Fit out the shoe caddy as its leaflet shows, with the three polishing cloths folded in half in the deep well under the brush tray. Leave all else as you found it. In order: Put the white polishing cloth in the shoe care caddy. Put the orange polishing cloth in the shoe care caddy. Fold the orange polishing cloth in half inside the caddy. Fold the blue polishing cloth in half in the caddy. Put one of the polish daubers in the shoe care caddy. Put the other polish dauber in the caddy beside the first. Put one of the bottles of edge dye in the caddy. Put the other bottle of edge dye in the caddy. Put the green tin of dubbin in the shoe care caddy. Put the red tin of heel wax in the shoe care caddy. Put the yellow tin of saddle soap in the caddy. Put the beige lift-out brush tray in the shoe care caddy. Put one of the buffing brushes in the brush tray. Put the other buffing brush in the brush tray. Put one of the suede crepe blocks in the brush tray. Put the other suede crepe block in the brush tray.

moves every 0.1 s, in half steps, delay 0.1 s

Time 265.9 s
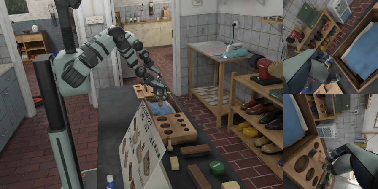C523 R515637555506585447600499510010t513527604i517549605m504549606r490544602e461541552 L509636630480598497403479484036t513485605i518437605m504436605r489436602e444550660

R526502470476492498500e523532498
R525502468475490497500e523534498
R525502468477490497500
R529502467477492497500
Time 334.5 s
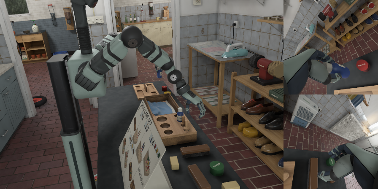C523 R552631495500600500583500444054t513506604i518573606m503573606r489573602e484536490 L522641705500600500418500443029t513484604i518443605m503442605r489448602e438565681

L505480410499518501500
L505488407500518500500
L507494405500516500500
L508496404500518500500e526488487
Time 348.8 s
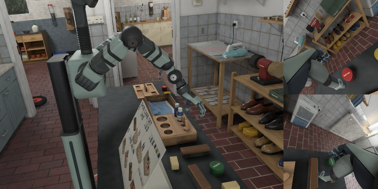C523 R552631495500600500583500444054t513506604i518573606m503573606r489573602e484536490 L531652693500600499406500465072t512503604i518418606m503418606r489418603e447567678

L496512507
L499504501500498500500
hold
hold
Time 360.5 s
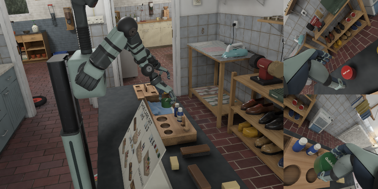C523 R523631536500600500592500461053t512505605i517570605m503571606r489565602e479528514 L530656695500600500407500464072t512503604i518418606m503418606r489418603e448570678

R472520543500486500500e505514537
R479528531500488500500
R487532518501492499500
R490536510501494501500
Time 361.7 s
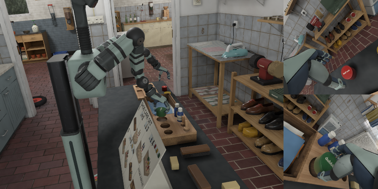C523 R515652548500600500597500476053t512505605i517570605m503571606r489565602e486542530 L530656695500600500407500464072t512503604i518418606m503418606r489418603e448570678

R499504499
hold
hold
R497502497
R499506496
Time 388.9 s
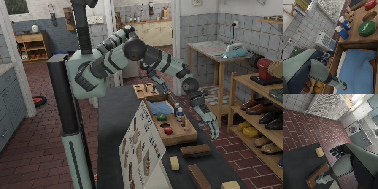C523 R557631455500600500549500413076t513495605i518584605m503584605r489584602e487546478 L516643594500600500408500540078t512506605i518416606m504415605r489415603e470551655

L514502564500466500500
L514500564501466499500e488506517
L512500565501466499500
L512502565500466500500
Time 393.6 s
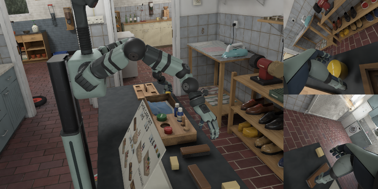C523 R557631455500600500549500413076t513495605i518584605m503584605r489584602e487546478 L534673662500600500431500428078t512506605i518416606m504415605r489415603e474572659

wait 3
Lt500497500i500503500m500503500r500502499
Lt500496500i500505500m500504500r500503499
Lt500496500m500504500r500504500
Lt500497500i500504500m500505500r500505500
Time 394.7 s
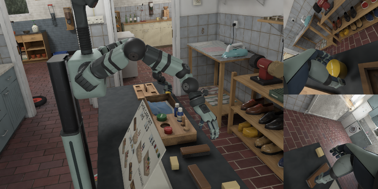C523 R557631455500600500549500413076t513495605i518584605m503584605r489584602e487546478 L534673662500600500431500428062t513499605i518424606m504424605r489423602e474573659

Lt500497500i500504500m500505500r500505500
Lt500497500i500504500m500505500r500505500
Lt500497500i500504500m500505500r500505500
Lt500497500i500504500m500505500r500505500
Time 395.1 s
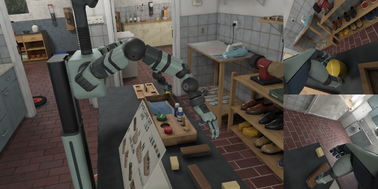C523 R557631455500600500549500413076t513495605i518584605m503584605r489584602e487546478 L534673662500600500431500428054t513496605i518429606m504430605r489429602e474573659

Lt500497500i500504500m500505500r500505500
Lt500497500i500504500m500505500r500505500
Lt500501500i500505500m499500500r500505500
Li500505500r500505500
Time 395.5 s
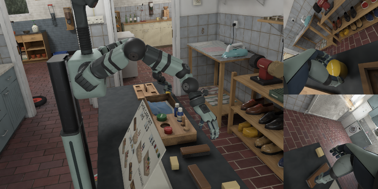C523 R557631455500600500549500413076t513495605i518584605m503584605r489584602e487546478 L534673662500600500431500428048t513494605i518433606m504434606r489435602e474573659

Lt500497500i500502500m500502500
Lt500487499i500504499m500505499
Lt501479498i500508498m500507498
Lt501478497i499510498
Lt501478497i499513498m501509498r500501500
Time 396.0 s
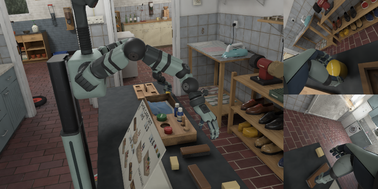C523 R557631455500600500549500413076t513495605i518584605m503584605r489584602e487546478 L534673662500600500431500428046t513493605i518435605m503434606r489439602e474573659

Lt501479497m501509498r500503500
hold
Lr500502500
hold
L497496500r500503499
L497490500
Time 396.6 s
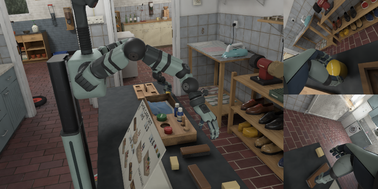C523 R557631455500600500549500413076t513495605i518584605m503584605r489584602e487546478 L534673662500600500430500428045t513492605i517435605m503435605r489441602e474573659

L497480500
L497470500e494488506
L497462500e490486510
L499454501e490478507
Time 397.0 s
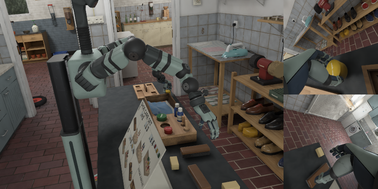C523 R557631455500600500549500413076t513495605i518584605m503584605r489584602e487546478 L534669662500600500431500428045t513492605i517435605m503435605r489441602e473570660

L499452499
L497450500
L495452491499502501500
L491454479500506500500
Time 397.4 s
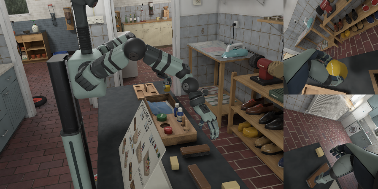C523 R557631455500600500549500413076t513495605i518584605m503584605r489584602e487546478 L534658662500600500430500428045t513492605i517435605m503435605r489441602e470565661

L484460463500514500500
L480466447500520500500
L475470433500524500500
L474472423500526500500
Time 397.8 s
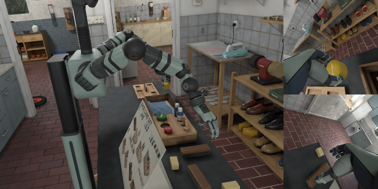C523 R557631455500600500549500413076t513495605i518584605m503584605r489584602e487546478 L531651654500600500424500435045t513492605i517435605m503435605r489441602e467558662

L472474419500528500500
L472474419500530500500e502484487
L472478421500530500500
L475482424500530500500
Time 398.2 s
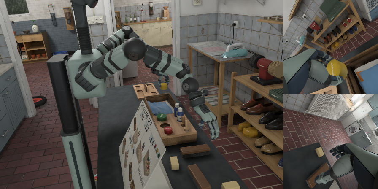C523 R557631455500600500549500413076t513495605i518584605m503584605r489584602e487546478 L526646637500600500412500453045t513492605i517435605m503435605r489441602e466553659

L478488427500530500500
L481492427499532501500
L481496427499532501500
L482496429500534500500
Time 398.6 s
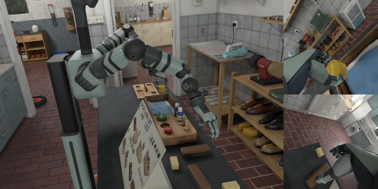C523 R557631455501600500549500413076t513495605i518584605m503584605r489584602e487546478 L521643620500600500403500474045t513492605i517435605m503435605r489441602e468550655

L482498429500534500500e516504485
L482498429500532500500
L482498432499532499500
L481496430497534500500t499479497i500512498r501502500
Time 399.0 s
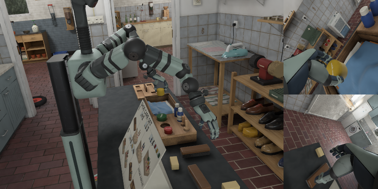C523 R557631455501600500549500413076t513495605i518584605m503584605r489584602e487546478 L518643602500600501400500503045t513492605i517435605m503435605r489441602e472549651

L482496429499534501500
L482496429500534500500
L483496430500532500500
L483496430500532500500
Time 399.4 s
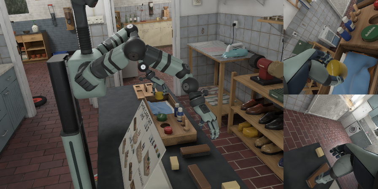C523 R557631455500600500549500413076t513495605i518584605m503584605r489584602e487546478 L515642588500600500403500525045t512493604i518435605m503435605r490441602e475549645

L483498430500530500500e519512471
L486500430499528499500
L493500432499522499500
L499500432499516501500
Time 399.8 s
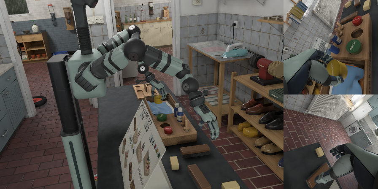C523 R557631455500600500549500413076t513495605i518584605m503584605r489584602e487546478 L512642571500600500413500549045t512493604i518435605m503435605r490441602e479551638

L505502432499512501500t501478497
L506504431499510499500
L507504432499508499500
L507504435500508500500
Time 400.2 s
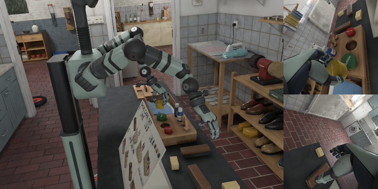C523 R557631455500600500549500413076t513495605i518584605m503584605r489584602e487546478 L514643555500600500418500557045t512493605i518435605m503435605r490441602e483552625

L506504434500508500500
L507504432500508500500e511522445
L507504435500508500500
L507506438499508499500
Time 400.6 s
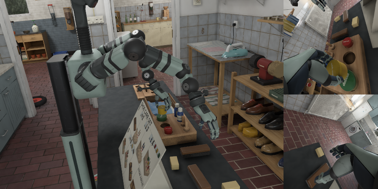C523 R557631455501600500549500413076t513495605i518584605m503584605r489584602e487546478 L516645540499600500421499562045t512493605i518435605m503435605r490441602e486555613

L506510448499506499500
L502514459499504499500
L502518473500504500500t502478497
L502522487500502500500
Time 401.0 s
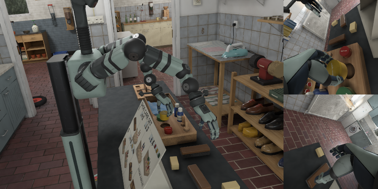C523 R557631455500600500549500413076t513495605i518584605m503584605r489584602e487546478 L518648529500600500424500565045t512493605i518435605m503435605r490441602e487559602

L499524496
L499522499
L497518500
L497512500
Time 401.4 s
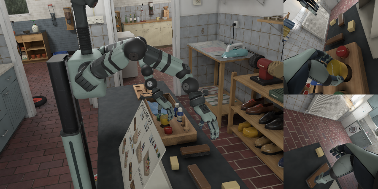C523 R557631455500600500549500413076t513495605i518584605m503584605r489584602e487546478 L518653527500600500424500565045t513493605i518435605m503435605r490441602e488563599

L499506501
hold
hold
hold
hold
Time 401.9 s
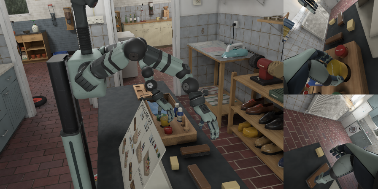C523 R557631455500600500549500413076t513495605i518584605m503584605r489584602e487546478 L519655527500600500424500565045t513493605i518435605m503435605r490441602e488565599

hold
hold
L496498504
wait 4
L499502501
L499506501
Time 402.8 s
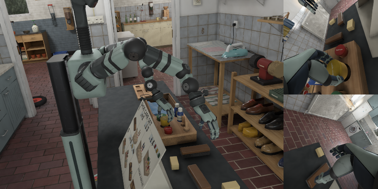C523 R557631455500600500549500413076t513495605i518584605m503584605r489584602e487546478 L518655528500600500424500565045t513493605i518435605m503435605r490441602e488564599

L496508501
L496508501
L499506501
L499506501
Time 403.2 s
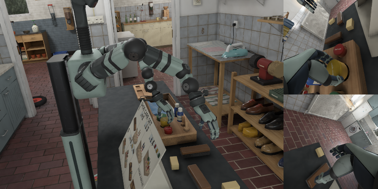C523 R557631455500600500549500413076t513495605i518584605m503584605r489584602e487546478 L518657527500600500424500565045t513493605i518435605m503435605r490441602e488566599

L497506503
L497506503
L499504501
L499504501
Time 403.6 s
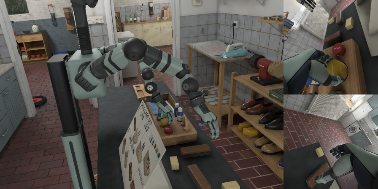C523 R557631455500600500549500413076t513495605i518584605m503584605r489584602e487546478 L518658527500600500424500565045t513493605i518435605m503435605r490441602e488567598

L497506503
L496506501
L497504500
L499502501
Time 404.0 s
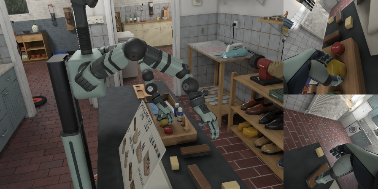C523 R557631455500600500549500413076t513495605i518584605m503584605r489584602e487546478 L518660527500600500424500565045t513493605i518435605m503435605r490441602e488568598

L497502503
hold
hold
hold
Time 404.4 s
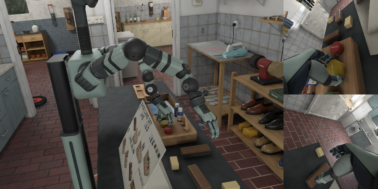C523 R557631455500600500549500413076t513495605i518584605m503584605r489584602e487546478 L518661527500600500424500565045t514493605i518435605m503435605r490441602e488569598

L499498501t500489499i500506499m500504499
Lt500499500i500501500m500501500r500501500
Lt500501500i500499500m500499500r500499500
hold
Lt500499500i500499500m500498500r500498500
Lt500501500i500498500r500498500
Lt500504500i500494500m500495500r500494500
Lt500508500i500489500m500491500r500489500
Lt499508500i499488500m500488500r500483500
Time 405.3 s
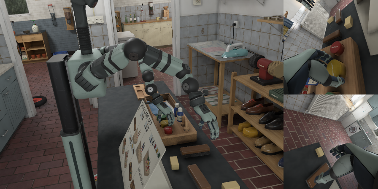C523 R557631455500600500549500413076t513495605i518584605m503584605r489584602e487546478 L518661527500600500424500565054t514497605i518430606m503431605r490437602e488569598

Lt499504500r500486500
Lt499500500r500490500
Lt500498500i500499500
hold
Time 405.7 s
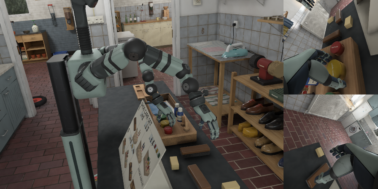C523 R557631455500600500549500413076t513495605i518584605m503584605r489584602e487546478 L518661527500600500424500565069t513502605i517420606m503420605r490420603e488569598

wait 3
L497494503
L497490503
L497482503
L497476503e500492506
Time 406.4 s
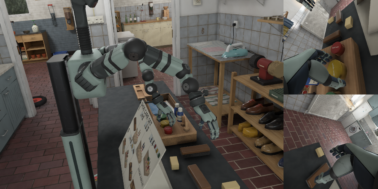C523 R557631455500600500549500413076t513495605i518584605m503584605r489584602e487546478 L518660527500600500424500565068t513501605i518420606m503420605r490420603e488568598

L497470503e500490508
L497466503
L496468501
L496472501
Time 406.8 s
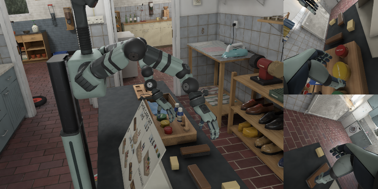C523 R557631455500600500549500413076t513495605i518584605m503584605r489584602e487546478 L518653528500600500424500565068t513501605i518420606m503420605r490420603e488565600

L499480501
L499486501
hold
hold
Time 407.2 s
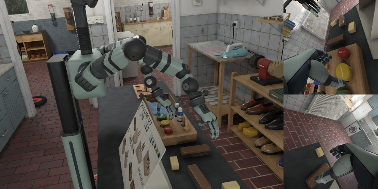C523 R557631455501600500549500413076t513495605i518584605m503584605r489584602e487546478 L518649527500600500424500565068t513501605i518420606m503420605r490420603e487561600

hold
L497498511t500497500i500503500m500503500r500502500
L495494521500498500500t500493500i500506500m500507500r500506500
L492490535500494500500t500490500i500509500m500510500r500509500
L489488549500492500500t500493500i500505500m500506500r500507500
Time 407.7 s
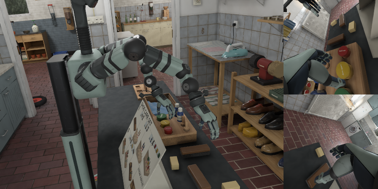C523 R557631455500600500549500413076t513495605i518584605m503584605r489584602e487546478 L518649530500600500424500565063t513498605i518423606m503423605r490422602e487561602

L488486563500492500500t500495500m500501500r500506500
L487484573500490500500t500501500m500501500r500500499
L487482576500490500500t500498500i500503500m500504500r500503500
L487484576500490500500t500497500i500504500e491484563
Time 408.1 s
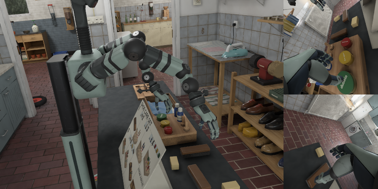C523 R557631455500600500549500413076t513495605i518584605m503584605r489584602e487546478 L516646542500600500420500560051t513492605i518428606m503428605r490430602e486556612

L487486576500490500500i500504500r500503500e488488563
L487486579500488500500t500493500i500503500m500502500e484486565
L488488583500486500500t499500500i500501500m500500499e480488566
L489492587500486500500e477490569
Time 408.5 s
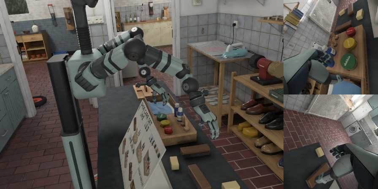C523 R557631455500600500549500413076t513495605i518584605m503584605r489584602e487546478 L513643559500600500415500553044t513488605i518432606m503433606r490432602e483552627

L491496595500482500500t500502500m500499500e473496573
L490498597501480499500e468500574
L490500597501480499500
L492500599501480501500
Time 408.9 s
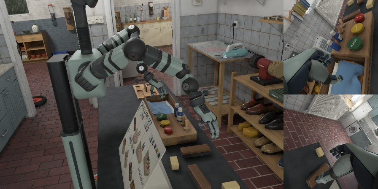C523 R557631455500600500549500413076t513495605i518584605m503584605r489584602e487546478 L511642579500600500409500541044t513489605i518432606m503432605r490432602e477550642

L493500600501480501500
L492502602500480500500
L490502600500480500500
L492500599500480500500e435524570
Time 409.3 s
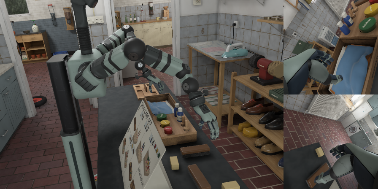C523 R557631455500600500549500413076t513495605i518584605m503584605r489584602e487546478 L509643601500600500404500527044t513489605i518432606m503432605r490432602e465552659

L493500597500480500500e430530566
L492502599501480499500e425530560
L488504594501482499500e424536553
L485502592501486501500e420542549
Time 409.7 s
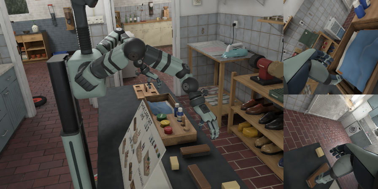C523 R557631455500600500549500413076t513495605i518584605m503584605r489584602e487546478 L507643620500600499401500514044t513489605i518432606m503432605r490432602e449557674

L484502590501488501500
L481506590500488500500
L478506587501490499500
L479506586501490499500
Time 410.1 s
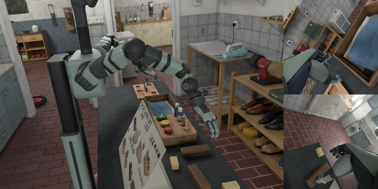C523 R557631455501600500549500413076t513495605i518584605m503584605r489584602e487546478 L504644642500600500400500502044t513489605i518432606m503432605r490432602e429569684

L479506586500490500500
L477506586501490501500
L478504584501490501500
L478506584500490500500
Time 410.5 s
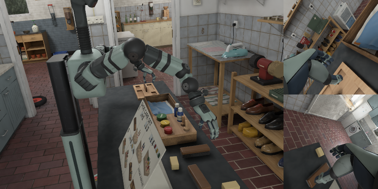C523 R557631455501600500549500413076t513495605i518584605m503584605r489584602e487546478 L499646661500600500400500495044t513489605i518432606m503432605r490432602e412587686

L478506584500490500500
L477506583501492501500
L481508573503492500500
L484514565501492499500
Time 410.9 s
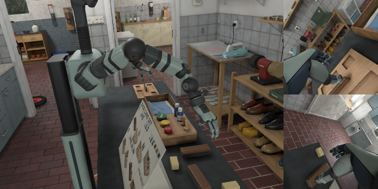C523 R557631455501600500549500413076t513495605i518584605m503584605r489584602e487546478 L494648680500600499401500488044t513489605i518432606m503432605r490432602e404598683

L487522551
L489526538500496500500
L494526525
L495524515
